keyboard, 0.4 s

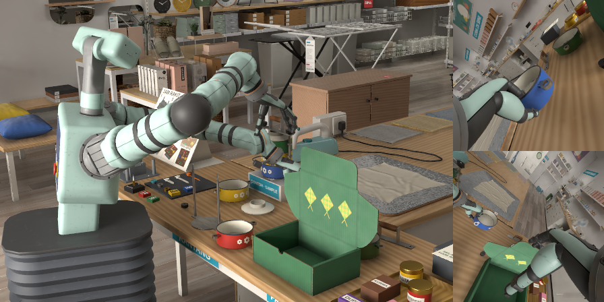R 115 449 1654, 0 100 0, 96 0 27, 81, tips 13 -10 103, 18 89 104, 3 90 105. L 207 719 1919, 20 98 -5, -95 21 25, 1, tips 12 -31 105, 17 -42 106, 3 -47 105. Base. Camera 812, -1 29 96, 100 4 0

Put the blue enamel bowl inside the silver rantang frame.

L> a73 r41 w4 k1 e16 l1 x1
